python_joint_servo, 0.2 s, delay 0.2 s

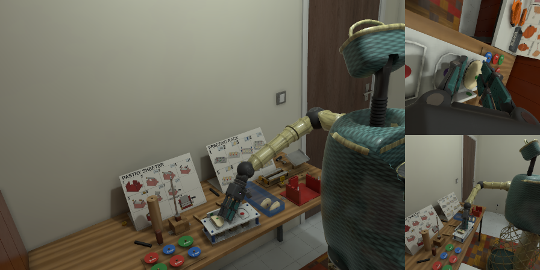R joints 85 15 72 105 98 30 -101, 552 294 118, -19 68 -71, 6 73 68, 32. Torso joints 742. Base. Camera -506 886 1046, 83 -41 -39, -48 -87 -11
arm.servo_j([1.476, 0.255, 1.254, 1.827, 1.705, 0.526, -1.758])
arm.gripper.move(0.032)
torso.move(0.742)
base.move(0.000, 0.000, 0.000)

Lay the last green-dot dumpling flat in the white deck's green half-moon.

arm.servo_j([1.474, 0.228, 1.260, 1.803, 1.708, 0.530, -1.752])
